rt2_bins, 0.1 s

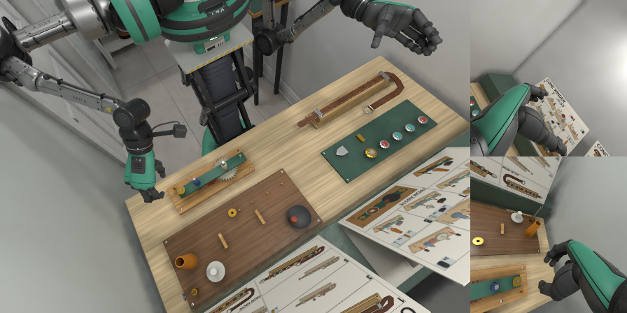R 385 -375 189, -8 -1 -100, 79 -61 -6, 36, tips 14 21 124, 24 73 125, 6 73 125, -10 40 66, -22 39 60. L 486 260 392, 80 -60 -5, -60 -80 -2, 96, tips 15 12 123, 21 -106 124, 4 -106 125, -13 -107 122, -28 -104 102. Base. Camera 684 -247 770, -40 14 -91, 51 86 -9

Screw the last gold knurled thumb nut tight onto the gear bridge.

0 131 131 127 129 131 146 158 128 128 128 128 128 128 128 128 128 128 128 128 128 128 128 128 128 128 128 128 128 0 128 128 128 128 128 128 128 128 128 128 128 128 128 128 128 128 128 128
